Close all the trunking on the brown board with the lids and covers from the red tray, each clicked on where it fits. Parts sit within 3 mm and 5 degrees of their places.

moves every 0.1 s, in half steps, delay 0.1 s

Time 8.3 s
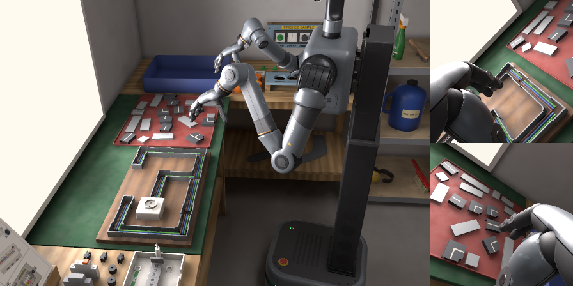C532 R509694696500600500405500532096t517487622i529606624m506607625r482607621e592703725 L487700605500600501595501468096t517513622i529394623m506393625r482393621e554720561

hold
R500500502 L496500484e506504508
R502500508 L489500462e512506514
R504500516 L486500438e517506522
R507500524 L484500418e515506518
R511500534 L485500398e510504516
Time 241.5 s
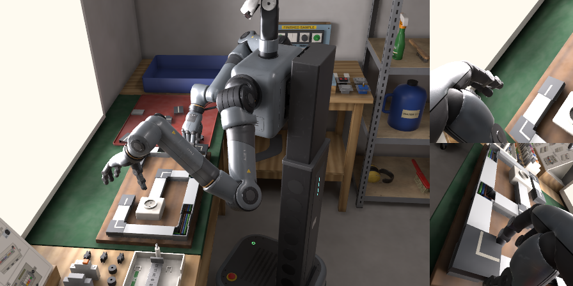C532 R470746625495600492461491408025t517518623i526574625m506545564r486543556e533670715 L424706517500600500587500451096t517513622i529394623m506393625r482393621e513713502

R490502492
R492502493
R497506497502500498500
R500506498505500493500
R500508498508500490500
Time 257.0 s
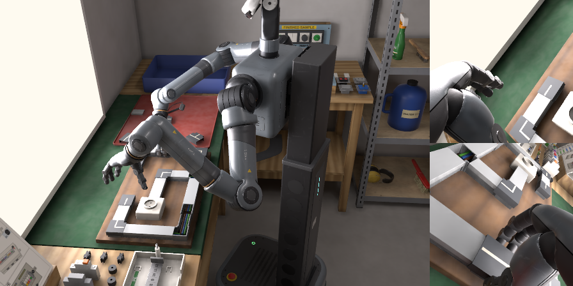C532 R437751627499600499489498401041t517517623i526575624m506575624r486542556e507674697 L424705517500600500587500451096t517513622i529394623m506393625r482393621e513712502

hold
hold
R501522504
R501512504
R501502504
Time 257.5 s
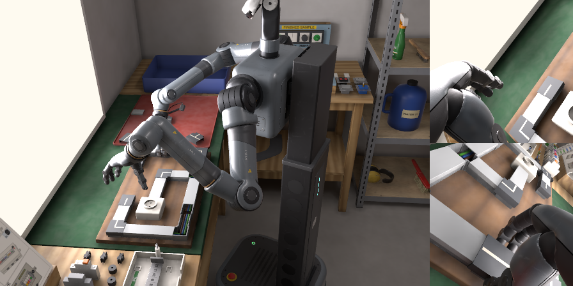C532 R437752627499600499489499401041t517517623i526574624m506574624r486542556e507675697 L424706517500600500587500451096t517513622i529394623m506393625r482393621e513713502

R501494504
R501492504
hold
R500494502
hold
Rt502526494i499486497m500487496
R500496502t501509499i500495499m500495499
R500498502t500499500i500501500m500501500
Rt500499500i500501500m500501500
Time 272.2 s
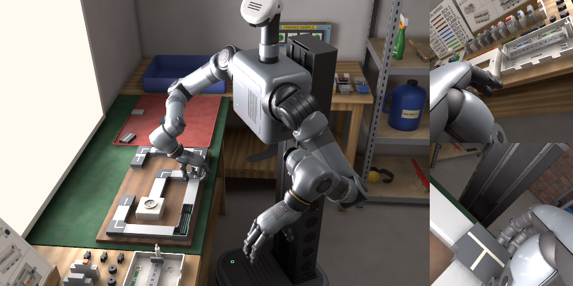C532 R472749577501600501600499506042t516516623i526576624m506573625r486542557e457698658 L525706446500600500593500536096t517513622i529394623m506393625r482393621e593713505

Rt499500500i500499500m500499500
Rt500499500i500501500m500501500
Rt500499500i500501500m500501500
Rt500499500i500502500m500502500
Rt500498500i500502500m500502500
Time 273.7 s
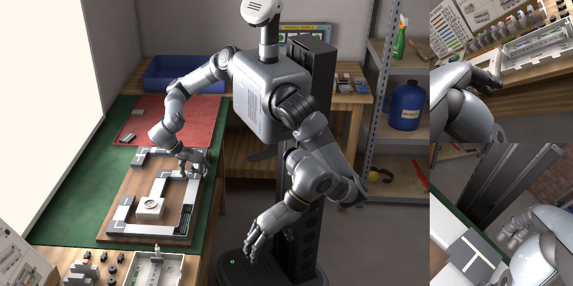C532 R471744576501600501600499506063t517507624i527587625m506587625r487540566e455697657 L525706446500600500593500536096t517513622i529394623m506393625r482393621e593713505

R466492527498500519500
R462496529497500520500
R470504522498500516500
R486516512
R498526503
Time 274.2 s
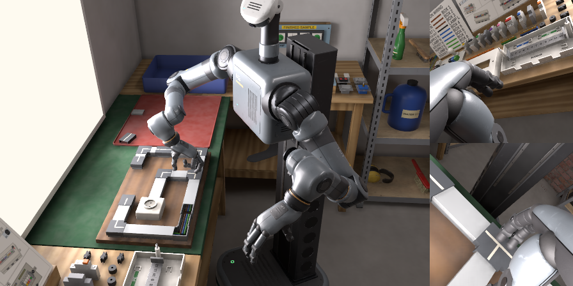C532 R463743583486599499599514506063t517507624i527586625m506587625r487540566e455693664 L525706446500600500593500536096t517513622i529394623m506393625r482393621e593713505

R500532500
R498530499
R498534499m500501500
R496534499
R493534499i500503501m500504501
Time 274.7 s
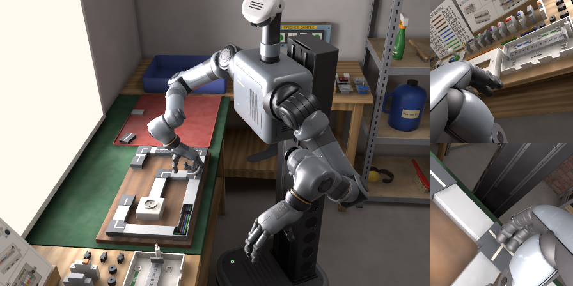C532 R464746583489599500599511507059t517507624i527583624m506583624r487540566e456693664 L526706446500600500593500536096t517513622i529394623m506393625r482393621e593713505

R493528499i500504501
R496516499i500505501m500505501
R496504499m500505502
R497490500i500505501
R500486500m500504501
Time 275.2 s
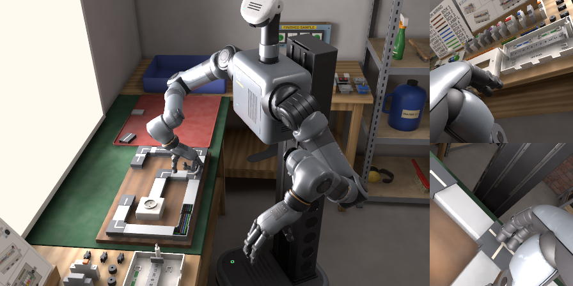C532 R463746583489599500599511506063t517507624i527587625m506586625r487540566e456694664 L525706446500600500593500536096t517513622i529394623m506393625r482393621e593713505

R501488498i500499500m500501500
Rm500498499
Ri500497500
hold
R497494508500504500500t500505500i500496500m500495500
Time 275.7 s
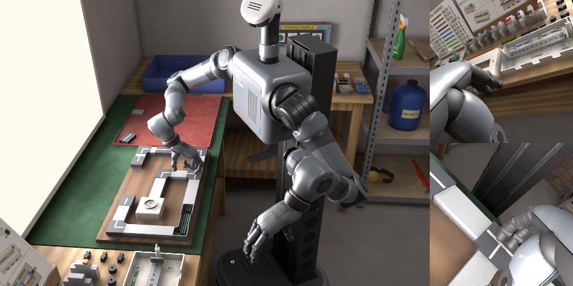C532 R463744583486599499599514506063t517507624i527587625m506587625r487540566e456693664 L525706446500600500593500536096t517513622i529394623m506393625r482393621e593713505

R492482517500514500500i500496500m500495500
R483482535500530500500i500496500m500495500
R473490557498552499500t501500500i500500499m500499500
R466498570500568497500t501508499i500496499m500496499r500500499
R464500571500572497500t500501500i500498500m500498500r500500501
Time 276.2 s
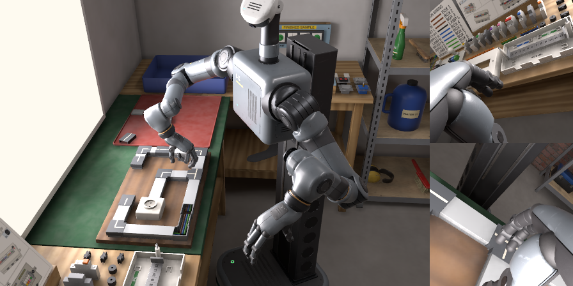C532 R458741592487599503596513476054t517512624i527583624m506582625r487540566e460688675 L525706446500600501593500536096t517513622i529394623m506393625r482393621e593713505

R466500570497574498500t500509499i500495500m500495499r500500499
R464500568498574499500t499498500i500500501m500500501r500500501
R464500568498572499500
R466502570498568499500i500501500
R468502567498552499500m500501500
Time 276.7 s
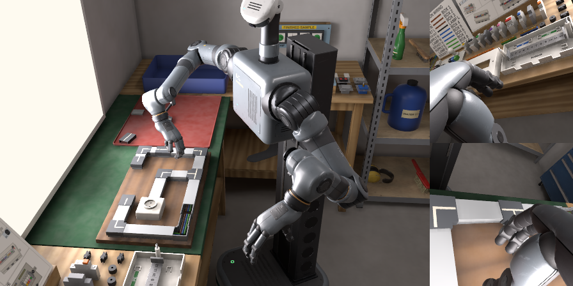C532 R449740611494599509559511420049t517515623i527580625m506579625r487540567e477672697 L525706446500600501593500536096t517513622i529394623m506393625r482393621e593713505

R472500555498530499500
R480500535500514500500
R490500515
hold
hold
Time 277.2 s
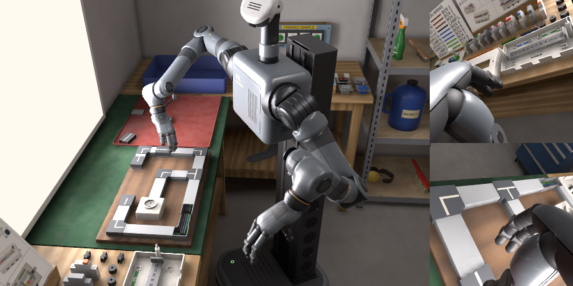C532 R444741622496599509541510409050t516514623i527580625m506580625r487540567e484658702 L525706446500600500593500536096t517513622i529394623m506393625r482393621e593713505

hold
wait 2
Re508518503
Re518550504
R502502501e526568505
Re529572502
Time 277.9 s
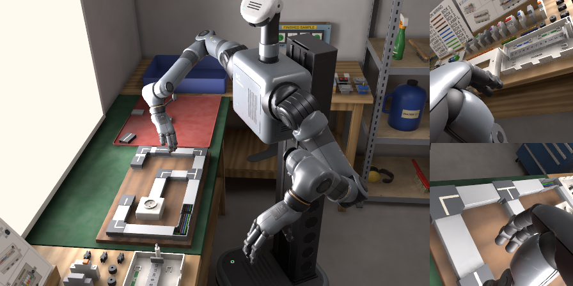C532 R444740621496599509541510410050t516514623i527580625m506580625r487540567e486662702 L525706446500600501593500536096t517513622i529394623m506393625r482393621e593712505

Re531576496
R499500502e531580489
Re531580483
Re527576478
Re518550484
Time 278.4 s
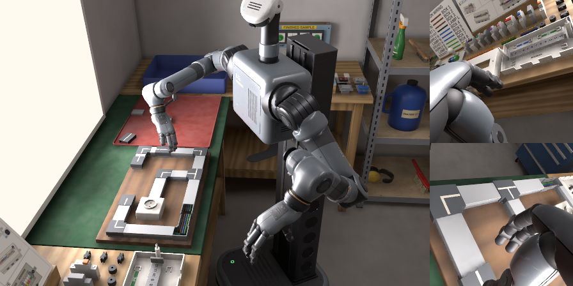C532 R444741622496599509541510410050t516514623i527580625m506580625r487540567e494683701 L525706446500600500593500536096t517513622i529394623m506393625r482393621e593713505

hold
hold
R489500524500518500500
R476500550498540499500
R468500569498558499500
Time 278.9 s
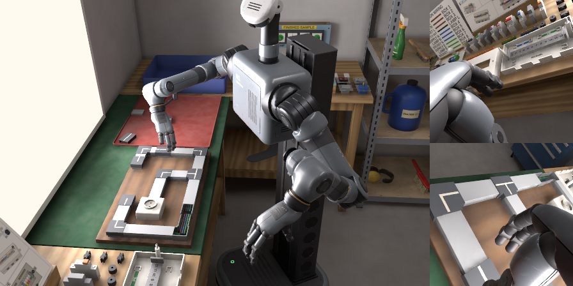C532 R442741625497599510533510406050t516514623i527580625m506580625r487540567e498689699 L525706446500600501593500536096t517513622i529394623m506393625r482393621e593713505

R463500580497570500500
R460500583497576500500
R461500582497576500500
R462500577499576502500
R464500576499578502500
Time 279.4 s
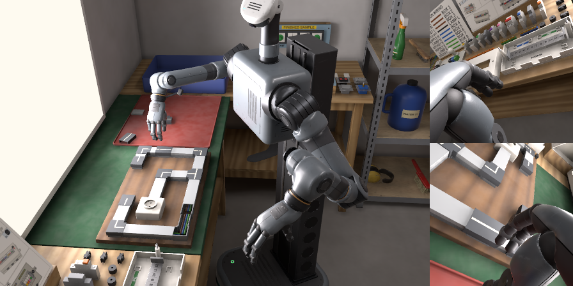C532 R432741646503600507467507406050t516514623i527580625m506580625r487540567e516690701 L525706446500600500593500536096t517513622i529394623m506393625r482393621e593713505

R465500574499578502500
R464500571499578502500
R466500570500578503500e527528478
R466502570500578503500e520534475
R465502567500576503500e508536473
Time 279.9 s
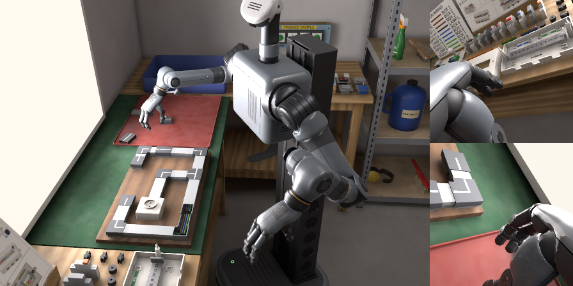C532 R423741666506600502412506453050t516514623i527580625m506580625r487540567e527695697 L525706446500600500593500536096t517513622i529394623m506393625r482393621e593713505

R465500567500576503500
R465500567500578503500
R467502565502578504500
R467502565503578502500
R465500567502578501500
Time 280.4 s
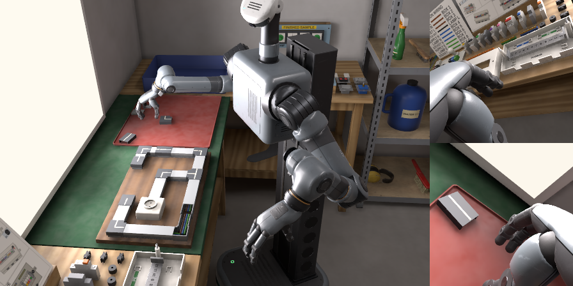C532 R414741685504600499403504524050t516514623i527580625m506580625r487540567e526705690 L525706446500600500593500536096t517513622i529394623m506393625r482393621e593713505

R464500568502578501500
R464500568503578502500
R461500569504578501500
R460500570504578501500
R458502574504576501500e404496483
